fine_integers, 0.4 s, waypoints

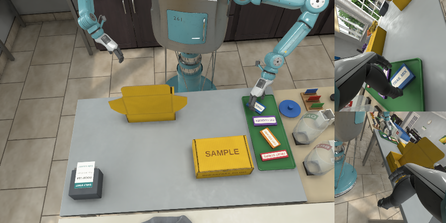R 289 -348 924, -8 5 -100, 50 87 0, 69, tips 15 5 125, 21 89 125, 4 89 125. L 386 400 826, 15 21 -97, -85 52 -2, 73, tips 15 -3 124, 21 -90 126, 4 -91 125. Base. Camera 1199 184 1950, -51 -16 -84, -22 98 -5
28903,-34805,92370,-7915,-29520,-368,6933,1502,460,12467,2085,8868,12537,406,8919,12529,38576,40009,82610,-14240,25307,1609,7254,1456,-301,12422,2130,-9041,12581,420,-9069,12530,0,0,0

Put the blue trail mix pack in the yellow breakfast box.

28895,-34828,92361,-7917,-29520,-371,6960,1515,428,12466,2083,8886,12537,399,8931,12526,38488,39984,80191,-14240,25296,1630,7304,1462,-277,12423,2125,-9069,12578,423,-9103,12531,-4,-27,1
